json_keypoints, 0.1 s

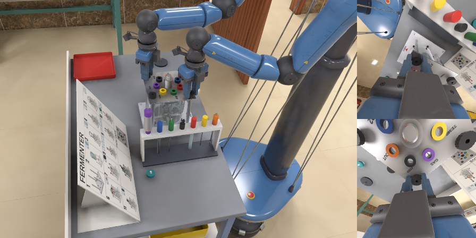R 612 -63 199, 0 0 -100, 57 82 0, 27. L 474 69 200, 0 1 -100, 94 33 1, 27. Base. Camera 778 895 959, -21 -66 -72, -97 24 7
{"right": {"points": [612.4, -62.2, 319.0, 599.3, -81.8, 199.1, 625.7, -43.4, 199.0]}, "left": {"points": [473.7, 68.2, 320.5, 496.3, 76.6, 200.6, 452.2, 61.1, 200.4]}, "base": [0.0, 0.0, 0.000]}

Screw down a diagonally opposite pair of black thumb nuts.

{"right": {"points": [612.0, -63.5, 318.7, 603.1, -68.6, 198.7, 620.7, -59.1, 198.7]}, "left": {"points": [472.5, 65.8, 321.1, 482.1, 64.1, 201.1, 462.3, 66.9, 201.2]}, "base": [0.1, -0.1, 0.000]}
